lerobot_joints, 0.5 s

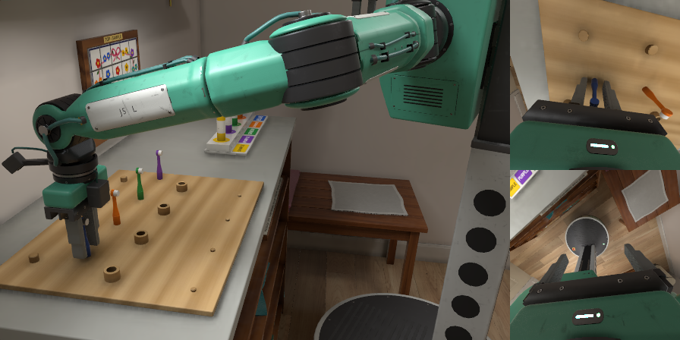R joints 117 46 -75 138 -52 97 -83, 302 -157 337, 0 0 -100, 0 -100 0, 110. L joints 76 93 -93 79 94 -74 8, 414 758 33, 0 0 -100, 38 -92 0, 31. Torso joints 648. Base. Camera -154 1152 426, 49 -79 -38, -85 -53 2
{"right_j1.pos": 117.1, "right_j2.pos": 45.7, "right_j3.pos": -75.4, "right_j4.pos": 137.8, "right_j5.pos": -51.8, "right_j6.pos": 97.3, "right_j7.pos": -82.9, "right_grip.pos": 100, "left_j1.pos": 76.1, "left_j2.pos": 92.6, "left_j3.pos": -92.9, "left_j4.pos": 78.9, "left_j5.pos": 94.0, "left_j6.pos": -73.6, "left_j7.pos": 8.2, "left_grip.pos": 28, "t1.pos": 647.9, "forward.pos": 0.0, "left.pos": 0.0, "turn_left.pos": 0.0}

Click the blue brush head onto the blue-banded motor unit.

{"right_j1.pos": 117.1, "right_j2.pos": 45.7, "right_j3.pos": -75.4, "right_j4.pos": 137.8, "right_j5.pos": -51.8, "right_j6.pos": 97.4, "right_j7.pos": -82.9, "right_grip.pos": 100, "left_j1.pos": 76.3, "left_j2.pos": 92.7, "left_j3.pos": -92.6, "left_j4.pos": 79.1, "left_j5.pos": 93.9, "left_j6.pos": -74.2, "left_j7.pos": 8.2, "left_grip.pos": 0, "t1.pos": 647.9, "forward.pos": -0.1, "left.pos": 0.1, "turn_left.pos": 0.0}
